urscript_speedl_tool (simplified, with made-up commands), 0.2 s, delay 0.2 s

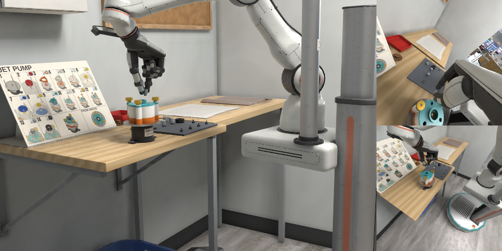R -157 149 1588, 3 100 5, 54 -6 84, 0, tips 20 52 176, 23 84 177, 8 63 97, -14 58 86, -30 56 78. Base. Camera 1174, 0 18 98, 100 2 0

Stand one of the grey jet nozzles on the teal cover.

speedl(in_tool([-0.094, -0.112, 0.038, -0.01, 0.01, -0.50]), a=5)
rq_move(255)
set_thumb([0.000, 0.000, 0.000])
set_index([0.000, 0.000, 0.000])
set_middle([0.000, 0.000, 0.000])
set_ring([0.000, 0.000, 0.000])
set_little([0.000, 0.000, 0.000])
set_base([0.000, 0.000, 0.00])
